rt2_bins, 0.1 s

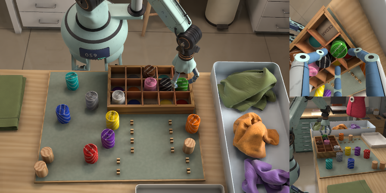R 343 372 937, 0 0 -100, 95 31 0, 60, tips 0 -38 146, 33 19 146, -33 19 146. Base. Camera 1337 86 2206, -58 8 -81, 7 100 5

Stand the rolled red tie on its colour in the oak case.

0 139 114 132 126 128 129 142 128 128 128 128 128 128 128 128 128 128 128 128
